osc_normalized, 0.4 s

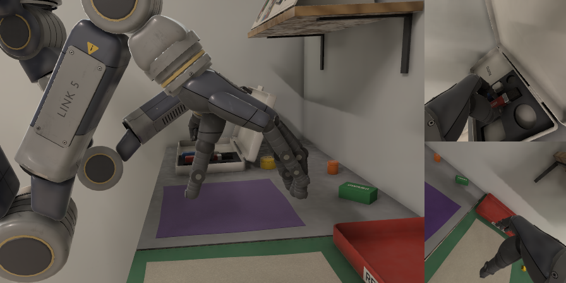R 448 -159 133, 0 0 -100, 100 0 0, 96, tips 15 -12 123, 21 106 124, 4 106 125, -13 107 122, -28 104 102. L 436 388 31, -1 0 -100, 2 -100 0, 9, tips 15 -29 124, 15 -61 125, 7 -45 63, -10 -43 56, -22 -42 51. Base. Camera 396 -544 274, 5 97 -22, 100 -6 -5

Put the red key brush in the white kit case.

[0.000, 0.000, 0.000, 0.000, 0.000, 0.000, -1.00, 0.000, 0.000, 0.000, 0.000, 0.000, 0.000, 0.000, 0.000, 0.000, 0.000, 0.000, 0.000, 0.000, 0.000, 0.000, 0.000, -0.001, 0.004, 0.000, 0.000, 0.000, 0.71, -0.006, 0.097, 0.020, -0.010, -0.084, 0.023, 0.000, 0.000, 0.000, 0.000, 0.000, 0.000, 0.000, 0.000, 0.000, 0.000, 0.000, 0.000]
